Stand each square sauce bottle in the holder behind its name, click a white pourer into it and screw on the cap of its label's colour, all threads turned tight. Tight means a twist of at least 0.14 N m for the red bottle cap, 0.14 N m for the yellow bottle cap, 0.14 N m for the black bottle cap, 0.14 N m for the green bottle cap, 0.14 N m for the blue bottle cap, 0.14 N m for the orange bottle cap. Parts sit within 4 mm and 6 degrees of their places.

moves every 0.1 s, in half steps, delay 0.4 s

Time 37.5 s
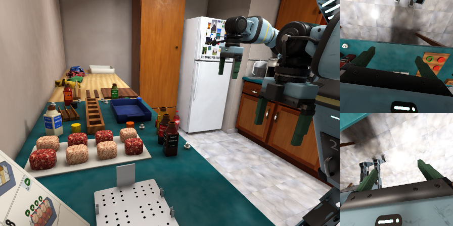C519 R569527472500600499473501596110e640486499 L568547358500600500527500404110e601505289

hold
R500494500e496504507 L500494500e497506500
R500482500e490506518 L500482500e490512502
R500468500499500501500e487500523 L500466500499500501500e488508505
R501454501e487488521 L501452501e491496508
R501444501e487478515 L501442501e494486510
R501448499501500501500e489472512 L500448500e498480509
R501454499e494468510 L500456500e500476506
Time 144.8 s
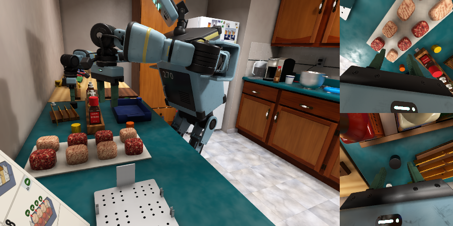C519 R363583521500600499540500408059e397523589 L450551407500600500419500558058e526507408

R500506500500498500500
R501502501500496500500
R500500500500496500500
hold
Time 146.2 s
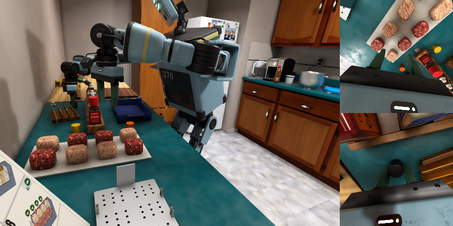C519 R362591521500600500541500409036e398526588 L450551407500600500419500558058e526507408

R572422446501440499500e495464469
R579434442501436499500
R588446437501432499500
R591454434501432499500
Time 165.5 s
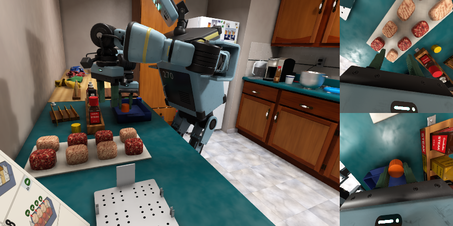C519 R448573470500600500408500462036e411520536 L450551407500600500419500558058e526507408

R426474586503416503500
R427474585503418503500
R424474585503416500500
R424474585503416500500
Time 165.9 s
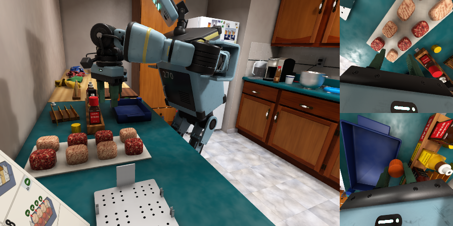C519 R433565488500600500447500415036e400515557 L450551407500600500419500558058e526507408

R425474584503416500500
R425474584504416501500
R424474585504416501500e515486588
R424474588503422500500
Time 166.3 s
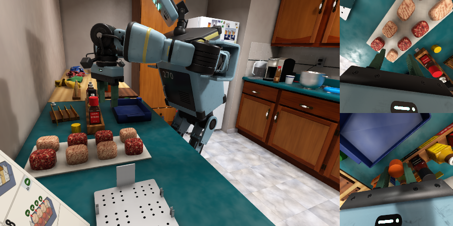C519 R417560507500600500505500400036e396513580 L450551407500600500419500558058e526507408

R427474585503432500500
R435480573503454500500
R449488557503476500500
R471502533
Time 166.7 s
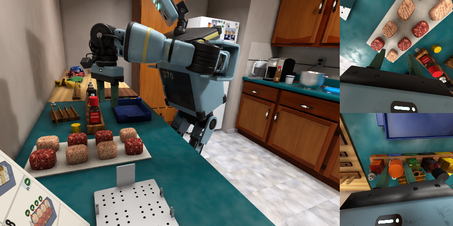C519 R401554525500600500562500422036e398511600 L450551407500600500419500558058e526507408

R488512513500498500500
R497514503
R499510499
hold
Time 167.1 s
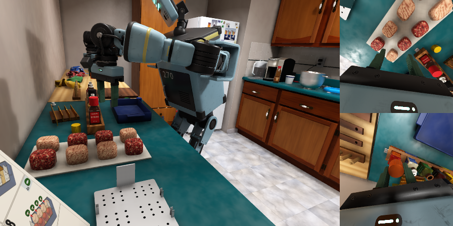C519 R387550541500600500586500448036e402510613 L450551407500600500419500558058e526507408

hold
R500500500
hold
hold
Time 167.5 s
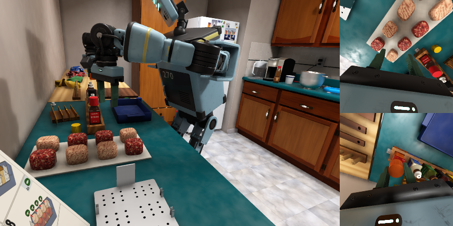C519 R385552543500600500586500449036e403511615 L450551407500600500419500558058e526507408

R494504489
R489508479
R489516477
R490524481
R497526489
R498524496
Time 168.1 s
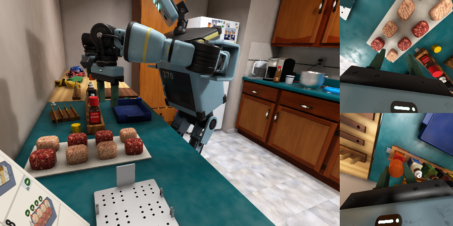C519 R384553541500600500586500449036e403511614 L450551407500600500419500558058e526507408

R500520500
R500518500
R500512500e502496504
R500508500
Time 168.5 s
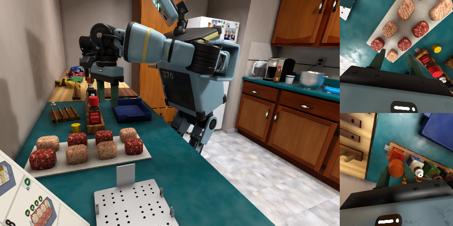C519 R383557538500600500586500449036e401513610 L450551407500600500419500558058e526507408

hold
hold
hold
hold
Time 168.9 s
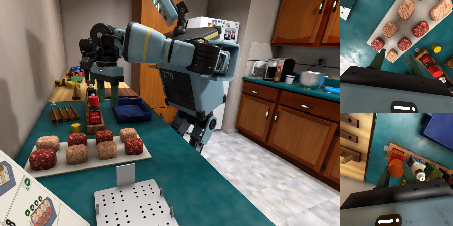C519 R383561538500600500586500449036e401513611 L450551407500600500419500558058e526507408

R500502500499532501500
R500504500499566501500
R500504500499590501500
R500504500499604501500
R501504499497612500500e500496500
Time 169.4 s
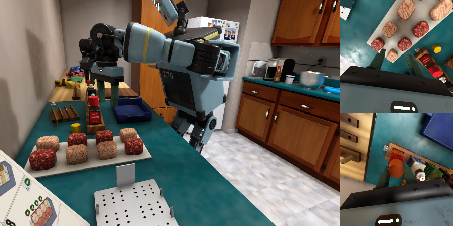C519 R383561538501600500586500449036e402513611 L450551407500600500419500558058e526507408

R501504499497614500500
R501504499497612500500
R500504497497612503500
R500504497496612502500
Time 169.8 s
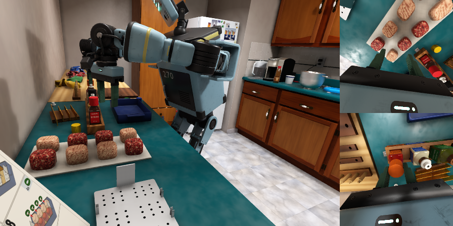C519 R383561538500600500551500414036e402514611 L450551407500600500419500558058e526507408

R500504497496612502500e500496500
R500504497496614502500
R500504497496612502500
R498504496496612502500
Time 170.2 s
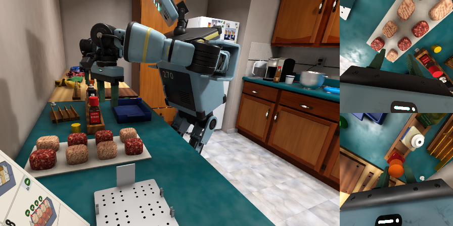C519 R383561538500600500471500404036e402514611 L450551407500600500419500558058e526507408

R498504496496612502500e500498500
R497504497496612502500
R497504497496614502500
R497504497497614503500
